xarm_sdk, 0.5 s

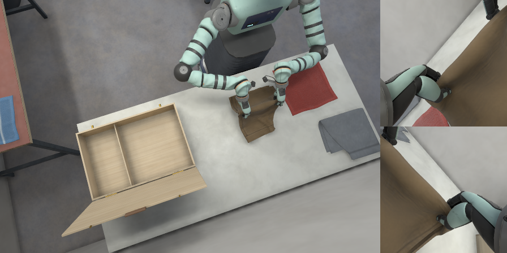R 504 -206 922, 3 0 -100, 100 1 3, 3, tips 14 35 102, 17 51 105, 3 51 105. L 500 -19 924, 3 0 -100, -100 3 -3, 2, tips 15 -36 102, 18 -51 105, 3 -50 105. Base. Camera 743 -608 2243, -19 7 -98, 32 95 1
right.set_servo_cartesian([504.1, -205.9, 922.3, 178.2, -0.2, 90.5])
right.set_gripper_position(32)
right.move_thumb(13.5, 35.4, 102.1)
right.move_index(16.9, 50.8, 105.1)
right.move_middle(2.6, 51.3, 104.7)
left.set_servo_cartesian([500.4, -18.5, 923.7, -178.4, -0.1, -91.5])
left.set_gripper_position(22)
left.move_thumb(15.1, -35.5, 102.2)
left.move_index(18.2, -50.7, 105.2)
left.move_middle(2.9, -49.7, 104.5)
base.move(0.0, 0.0, 0.0)

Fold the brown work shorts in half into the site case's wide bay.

right.set_servo_cartesian([502.8, -206.8, 999.8, 175.2, -0.3, 90.3])
right.set_gripper_position(0)
right.move_thumb(18.6, 66.7, 81.9)
right.move_index(16.7, 25.5, 91.7)
right.move_middle(3.8, 37.8, 98.4)
left.set_servo_cartesian([501.3, -17.9, 1002.1, -175.2, 0.2, -91.6])
left.set_gripper_position(0)
left.move_thumb(19.0, -68.1, 81.1)
left.move_index(15.7, -24.0, 91.0)
left.move_middle(3.9, -37.0, 98.3)
base.move(0.0, -0.1, 0.0)
